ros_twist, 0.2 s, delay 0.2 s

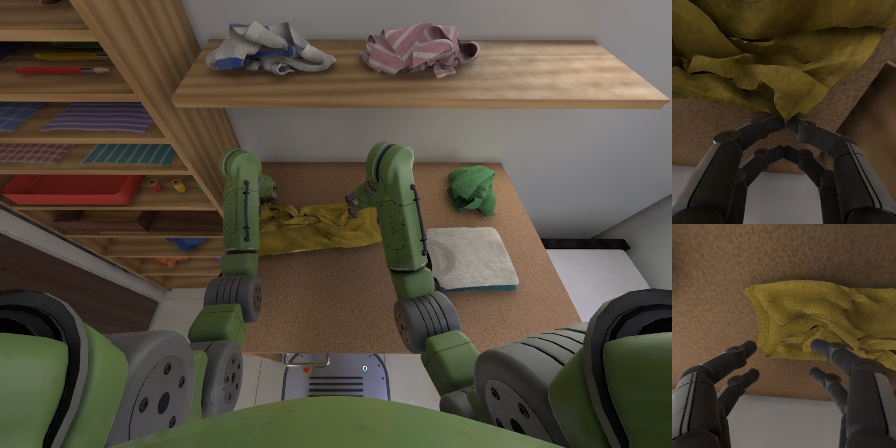R 530 -90 918, 29 5 -96, -19 98 0, 60, tips 18 -38 146, 18 38 147, -18 38 146, -18 -38 146. L 635 242 842, 39 5 -92, -13 99 0, 0, tips 19 9 145, 18 -6 144, -18 -5 143, -18 5 143. Base. Head 0 57. Camera 106 1 1495, 54 0 -84, 0 -100 0

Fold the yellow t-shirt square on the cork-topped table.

right_twist: {linear: {x: 0.000, y: 0.000, z: 0.000}, angular: {x: 0.00, y: 0.00, z: 0.00}}
right_gripper: {position: 0.060}
right_thumb: {thumb_x: 0.000, thumb_y: 0.000, thumb_z: 0.000}
right_index: {index_x: 0.000, index_y: 0.000, index_z: 0.000}
right_middle: {middle_x: 0.000, middle_y: 0.000, middle_z: 0.000}
right_ring: {ring_x: 0.000, ring_y: 0.000, ring_z: 0.000}
left_twist: {linear: {x: -0.012, y: 0.001, z: 0.020}, angular: {x: 0.00, y: 0.00, z: 0.00}}
left_gripper: {position: 0.000}
left_thumb: {thumb_x: 0.000, thumb_y: 0.000, thumb_z: 0.000}
left_index: {index_x: 0.000, index_y: 0.000, index_z: 0.000}
left_middle: {middle_x: 0.000, middle_y: 0.007, middle_z: -0.001}
left_ring: {ring_x: 0.000, ring_y: 0.000, ring_z: 0.000}
cmd_vel: {linear: {x: 0.000, y: 0.000}, angular: {z: 0.00}}
head: {pan: 0.00, tilt: 0.00}
